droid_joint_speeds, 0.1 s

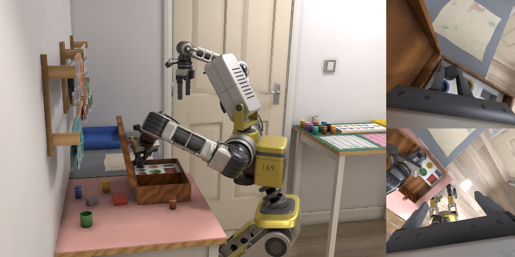R joints 163 28 -129 79 -32 109 -141, 357 -189 377, 0 0 -100, 0 -100 0, 110. L joints 118 15 -117 94 -84 40 37, 516 -51 92, 41 -40 -82, -69 -72 0, 27. Torso joints 248. Base. Camera -196 1631 716, 26 -93 -25, -96 -27 2

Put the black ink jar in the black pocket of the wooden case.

[0.00, 0.00, 0.00, 0.00, 0.00, 0.00, 0.00, 0.00, 0.00, -0.01, -0.08, 0.08, -0.19, -0.10, 0.23, 0.80, -0.001, 0.000, 0.000, 0.00]
